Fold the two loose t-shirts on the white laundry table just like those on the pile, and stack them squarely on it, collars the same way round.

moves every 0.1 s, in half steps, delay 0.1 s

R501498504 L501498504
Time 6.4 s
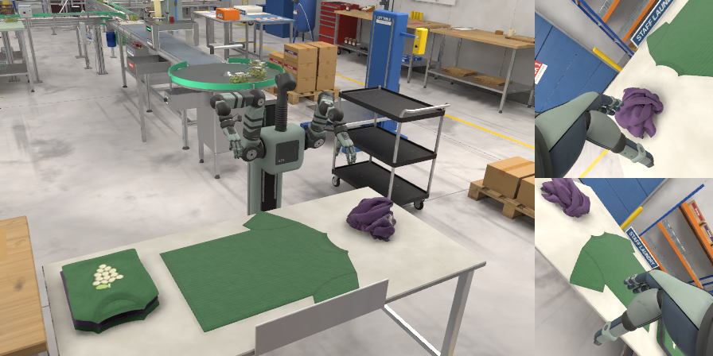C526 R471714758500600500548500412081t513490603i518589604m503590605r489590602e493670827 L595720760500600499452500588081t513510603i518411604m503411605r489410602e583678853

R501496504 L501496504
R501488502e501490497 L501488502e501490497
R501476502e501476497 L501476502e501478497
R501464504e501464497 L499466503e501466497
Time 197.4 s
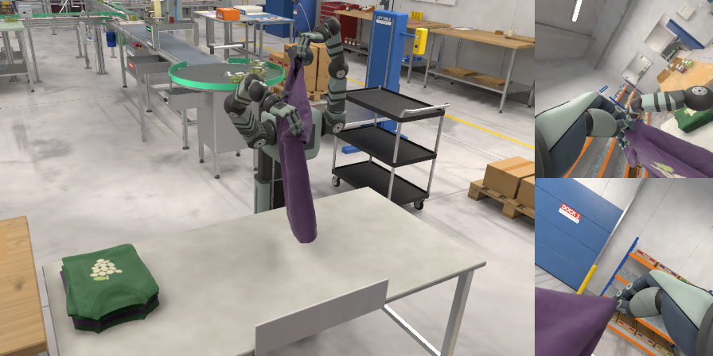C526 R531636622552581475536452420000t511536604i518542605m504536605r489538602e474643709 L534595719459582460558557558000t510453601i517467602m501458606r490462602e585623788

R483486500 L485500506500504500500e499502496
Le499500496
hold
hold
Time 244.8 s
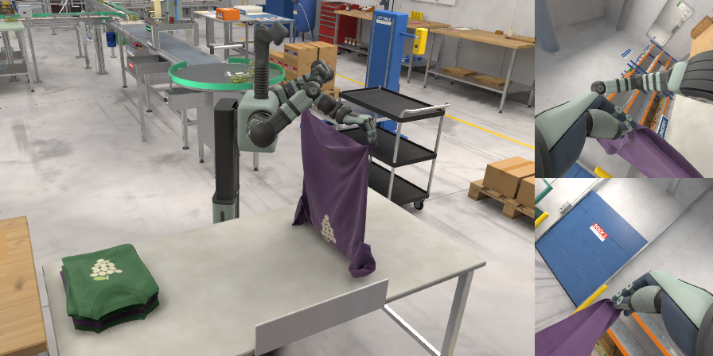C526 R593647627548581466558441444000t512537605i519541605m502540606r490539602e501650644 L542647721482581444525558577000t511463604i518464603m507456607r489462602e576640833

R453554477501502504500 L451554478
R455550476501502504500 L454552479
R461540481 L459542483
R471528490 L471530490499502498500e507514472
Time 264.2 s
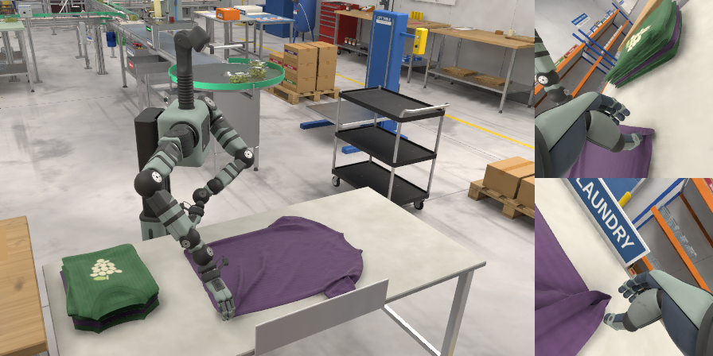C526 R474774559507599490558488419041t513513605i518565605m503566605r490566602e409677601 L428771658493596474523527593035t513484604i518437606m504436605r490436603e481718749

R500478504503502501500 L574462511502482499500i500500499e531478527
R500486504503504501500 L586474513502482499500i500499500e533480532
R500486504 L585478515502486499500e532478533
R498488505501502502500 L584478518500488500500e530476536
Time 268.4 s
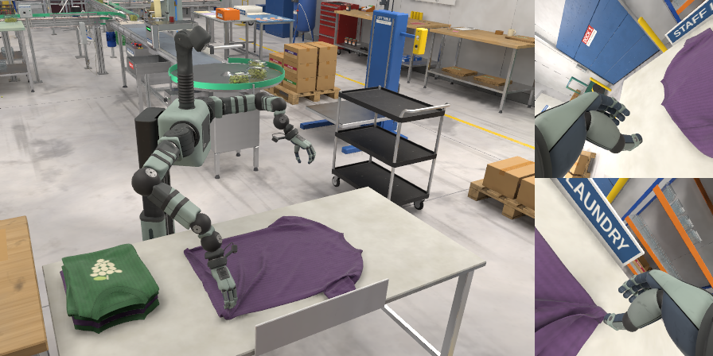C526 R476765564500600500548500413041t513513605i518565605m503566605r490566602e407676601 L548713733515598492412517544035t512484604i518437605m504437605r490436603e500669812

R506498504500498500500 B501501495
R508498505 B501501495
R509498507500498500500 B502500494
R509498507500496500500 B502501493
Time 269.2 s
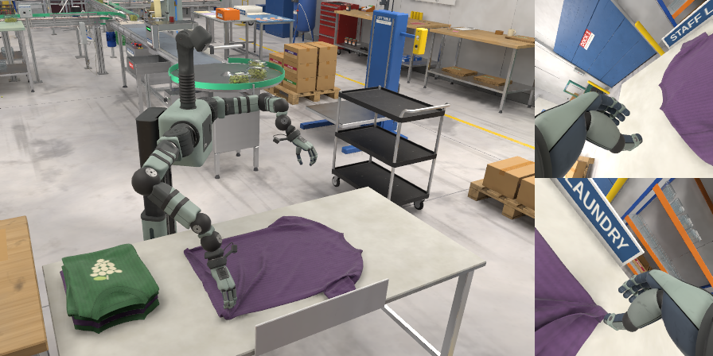C526 R476765564500600500548500412041t513513605i518565605m503566605r490566602e407676601 L550713728515598492414517547035t512484604i518437605m504437605r490436603e504669809

R519498510500496500500 B503502488
R521498511500494500500 B503501487
R521496511500494500500 B504501486
R521498511500494500500 B504502486
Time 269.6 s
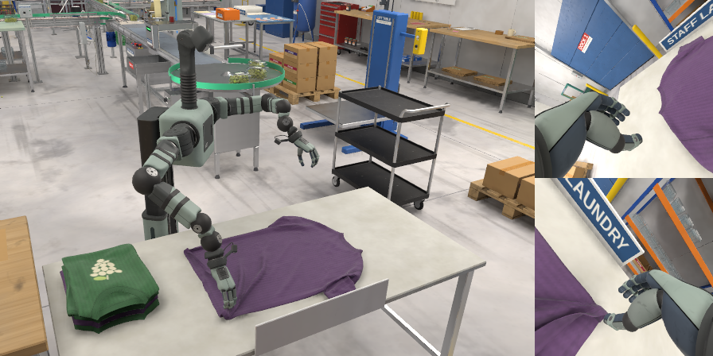C526 R476765564500600500548500412041t513513605i518565605m503566605r490566602e407675601 L551713724515598491415517550035t512484604i518437605m504437605r490436603e509669806

R524498512500494500500 B504502485
R527496515498494501500 B504502484
R527496515497494499500 B504502483
R529498515499494498500 B504502482
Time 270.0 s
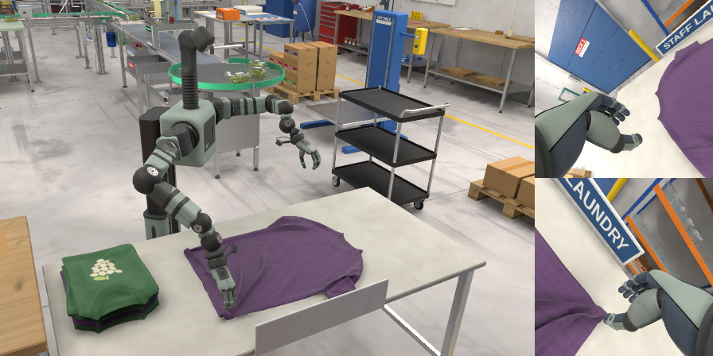C526 R476765563500600500548500412041t513513605i518565605m503566605r490566602e408675601 L553713718514598491418517554035t512484604i518437605m504437605r490436603e514669802

R529498515500492500500 B505502481
R530498517500492500500 B505503480
R532498516500492500500 B505503480
R534498517500492500500 B505502480
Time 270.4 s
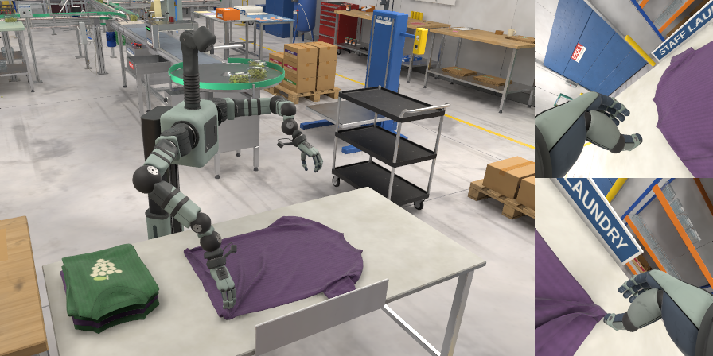C526 R475765563500600500548500412041t513513605i518565605m503566605r490566602e408674601 L554712711514598490421517558035t512484604i518437605m504437605r490436603e520669797

R535496519500492500500 B506502479
R535498519500492500500 B506503478
R536498516500492500500 B506503478
R537496518500490500500 B506503477
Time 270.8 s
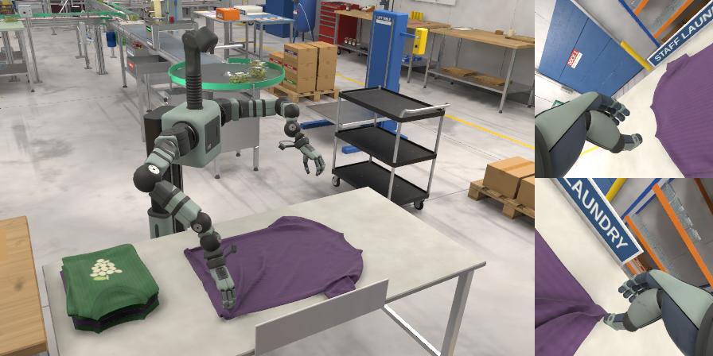C526 R475765563500600500548500412041t513513605i518565605m503566605r490566602e409673601 L555713703513598489424517563035t512484604i518437605m504437605r490436603e526669791

R537496520500490500500 B506503476
R539498519500490500500 B506503476
R539498519499492498500 B506503476
R539498519499492498500 B506503476
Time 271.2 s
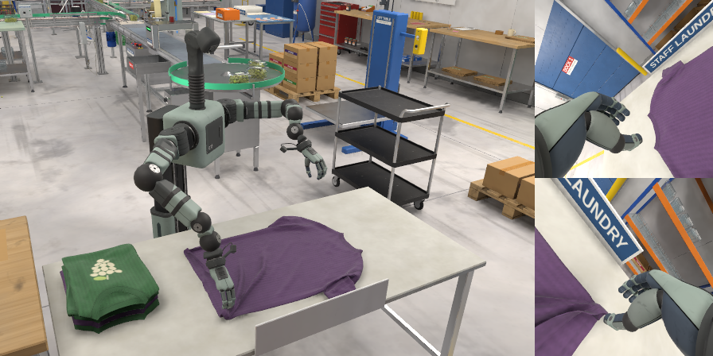C526 R475765563500600500548500412041t513513605i518565605m503566605r490566602e409672601 L556713694512598488429517568035t512484604i518437605m504437605r490436603e533669784

R539498519500490500500 B506503475
R542496521500490500500 B506503475
R542496521500490500500 B507503475
R542498521500490500500 B507503475
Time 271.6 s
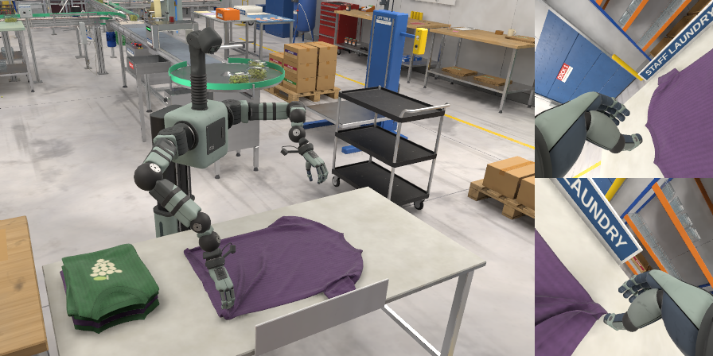C526 R474765563500600500547500412041t513513605i518565605m503566605r490566602e409672602 L556713685512598487434517573035t512484604i518437605m504437605r490436603e539669775

R544498520500490500500 B507503474
R544498520500490500500 B507503474
R542496521500490500500 B507503474
R543496522500490500500 B506503474
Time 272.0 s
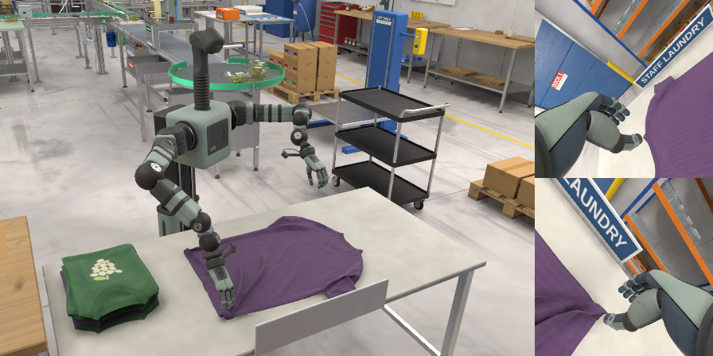C526 R474765563500600500547500412041t513513605i518565605m503566605r490566602e410672602 L555713675511598486440517578035t512484604i518437605m504437605r490436603e546669766

R543496522498490501500e533504498 B506503474
R543498522498490501500e531508497 B507503474
R542498521500488500500e532506499 B507503474
R543498518500490500500 B507503474
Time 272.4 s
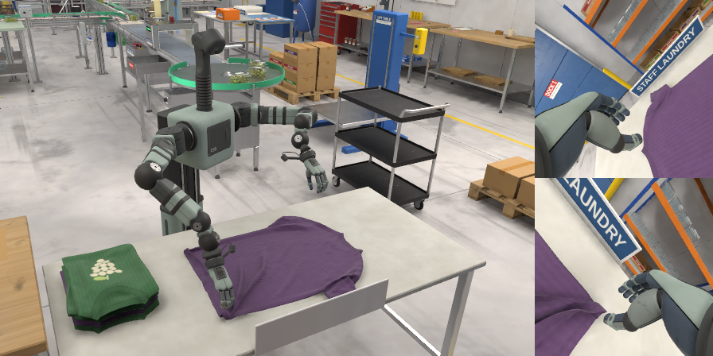C526 R474765563500600500547500412041t513513605i518565605m503566605r490566602e409672603 L553713665510598486446517582035t512484604i518437605m504437605r490436603e551669757

R544498520499490498500 B506503474
R542498521499490498500 B506503475
R540496521500490500500 B506503475
R540496521500490500500 B507503475
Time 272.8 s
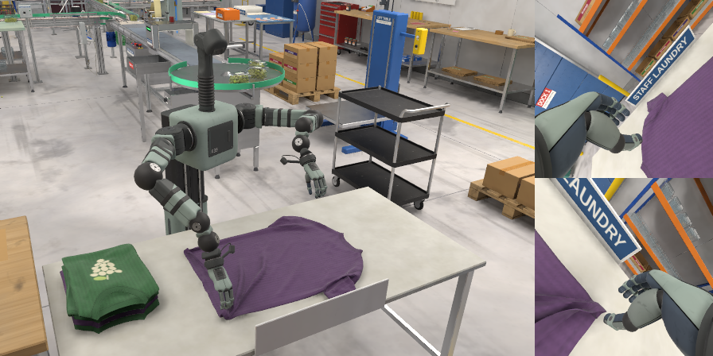C526 R473765563500600500547500412041t513513605i518565605m503566605r490566602e408672604 L551713655508599485453517586035t512484604i518437605m504437605r490436603e556669747

R542498521500490500500 B507503475
R541500519500490500500 B506503476
R541498519500490500500 B506503476
R539496519500492500500 B506503476
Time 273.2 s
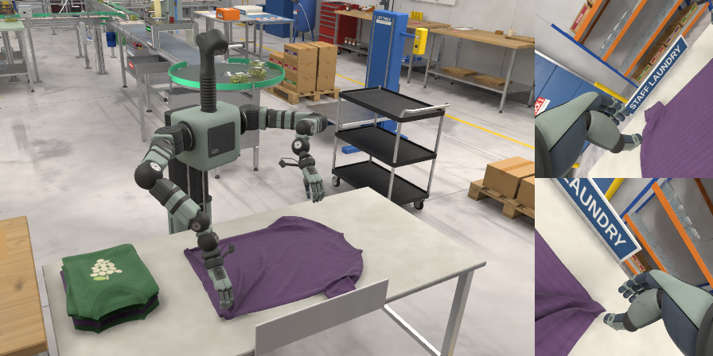C526 R473765563500600500547500412041t513513605i518565605m503566605r490566602e409672605 L548713646507598484459517590035t512484604i518437605m504437605r490436603e559669737

R537496520500492500500 B506503477
R537498518500492500500 B506503477
R536498516500490500500 B506503478
R536498516500490500500 B506502478
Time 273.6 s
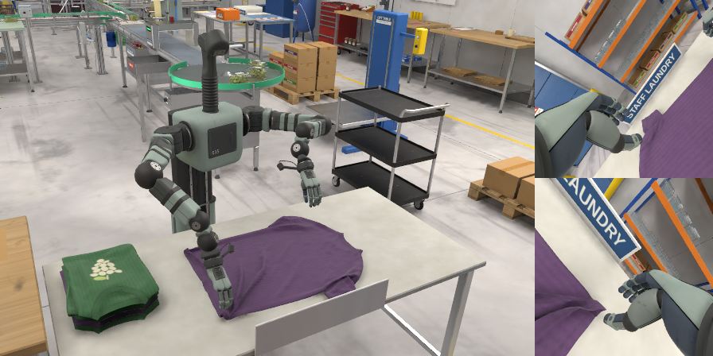C526 R473765563500600500546500411041t513513605i518565605m503566605r490566602e409672606 L545713638506598484465517592035t512484604i518437605m504437605r490436603e562669728

R536498516500492500500 B505502479
R533498515499494498500 B505502480
R532498516499492498500e522508500 B505503480
R532498516498492501500e523508500 B505503481
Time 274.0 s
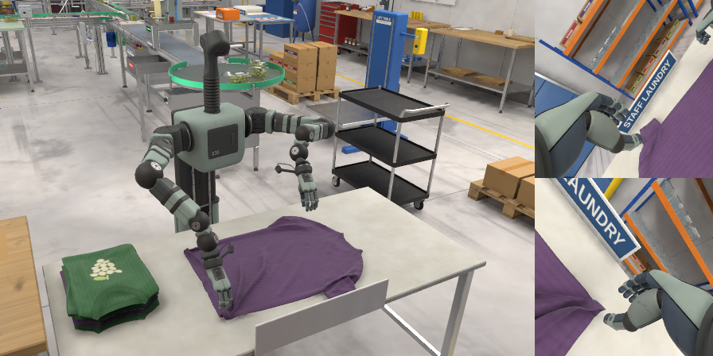C526 R472765563500600500546500411041t513513605i518565605m503566605r490566602e409672606 L541713630505599484471517594035t512484604i518437605m504437605r490436603e564669719

R532498516498492501500e523508500 B505502481
R531498514500494500500 B504502483
R528496513500494500500 B504502483
R525498514500494500500 B504502484
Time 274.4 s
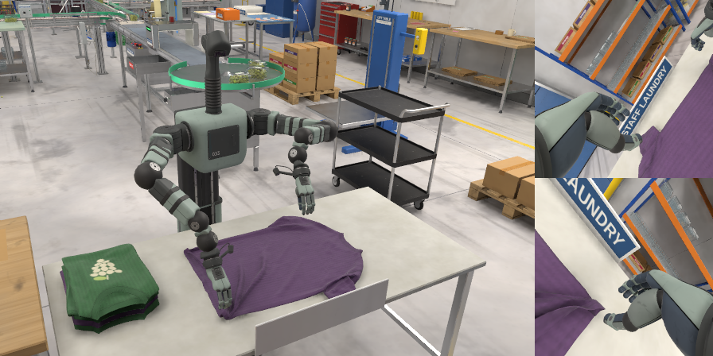C526 R472765563500600500546500411041t513513605i518565605m503566605r490566602e408674607 L538713624504598483476517596035t512484604i518437605m504437605r490436603e566669711

R522498513500494500500 B504502484
R524500512500494500500 B504502486
R523498511500494500500 B504502487
R521498511500494500500 B503501487
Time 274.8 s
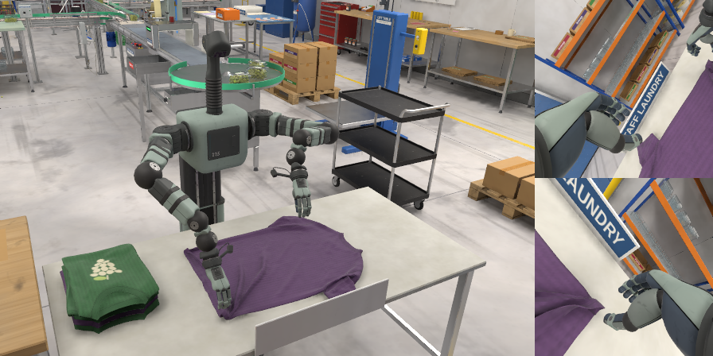C526 R472765563500600500546500411041t513513605i518565605m503566605r490566602e408674608 L534712619503598483481517597035t512484604i518437605m504437605r490436603e567669705

R519498510500496500500 B503501488
R516498509500496500500 B503501489
R516498509 B503502490
R516498509500496500500 B502501491
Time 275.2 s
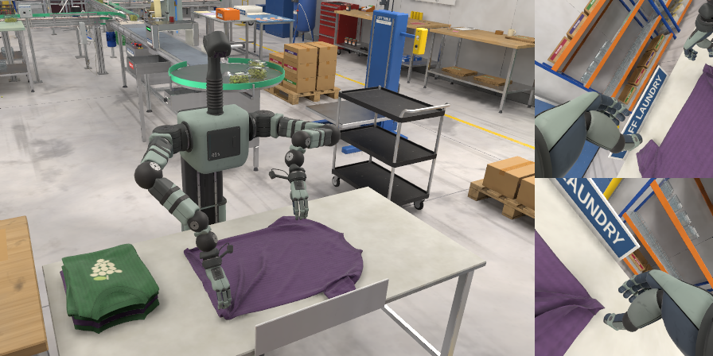C526 R472765563500600500546500411041t513513605i518565605m503566605r490566602e408674608 L532713615503598483484517597035t512484604i518437605m504437605r490436603e567669700

R514498508 B502501492
R511498507 B502501493
R508498505500498500500 B501501494
R508498505 B501501495
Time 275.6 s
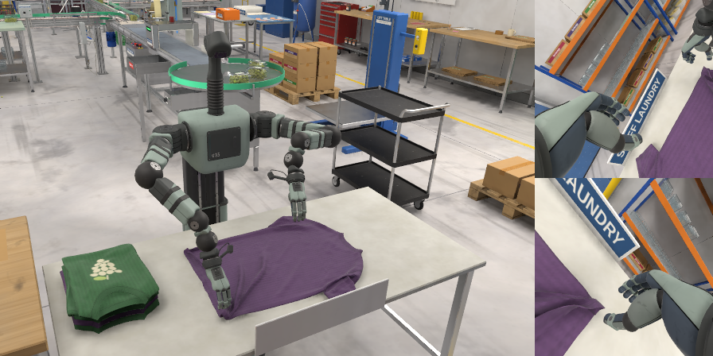C526 R472765563500600500546500411041t513513605i518565605m503566605r490566602e408674609 L530713612502598483487517598035t512484604i518437605m504437605r490436603e567669696

R507498506500498500500 B501500496
R504498505 B501500496
R501498504500498500500
R501498502
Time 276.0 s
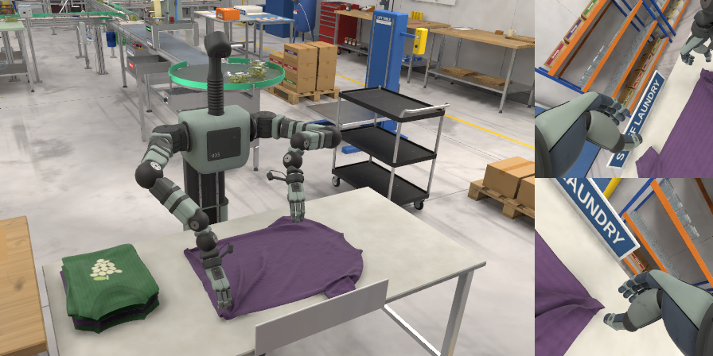C526 R472765563500600500546500411041t513513605i518565605m503566605r490566602e408674609 L529713611502598483488517598035t512484604i518437605m504437605r490436603e567669694

hold
hold
hold
L499500503
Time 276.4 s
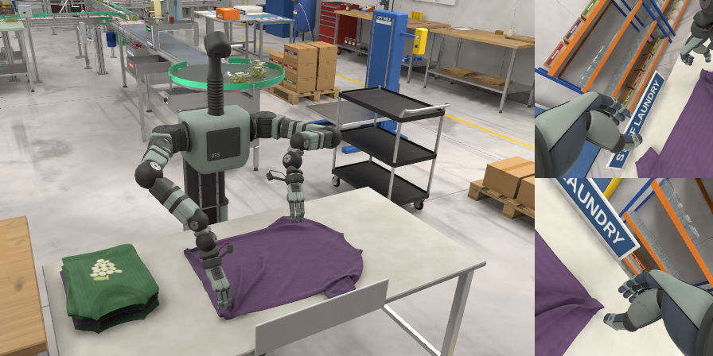C526 R472765563500600500546500411041t513513605i518565605m503566605r490566602e408674609 L529713611502598483488517598035t512484604i518437605m504437605r490436603e567669694

L499504503
R499496503e502506499 L499508503e499512498
Re499508498 L499512503e500518496
Re497510499 L499518503e497522499
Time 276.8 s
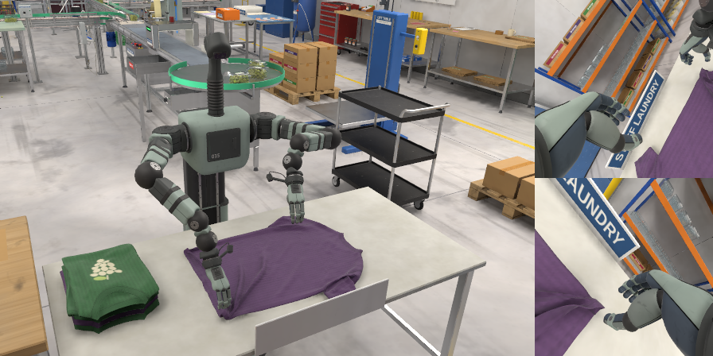C526 R472765563500600500546500411041t513513605i518565605m503566605r490566602e408674609 L529714611502598483488517598035t512484604i518437605m504437605r490436603e567670694

L499522503e501522497
Re498514501 L499526503e499530498
Re496516501 L501528502e500534500
Re496518501 L499536503e499540498
